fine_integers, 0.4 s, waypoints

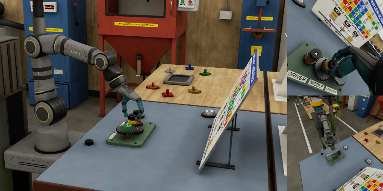R 422 -76 73, -3 0 -100, 98 -20 -3, 32, tips 13 17 104, 20 62 105, 5 62 105. Base. Camera 818 -1370 558, -25 92 -29, 96 27 1
42185,-7568,7291,-24199,-19759,376,3238,1282,1726,10437,2032,6208,10539,493,6239,10534,0,0,0

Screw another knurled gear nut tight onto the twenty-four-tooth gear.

42409,-7715,7471,-10615,-29508,71,3295,1293,1698,10439,2039,6175,10544,497,6239,10526,4,-13,2
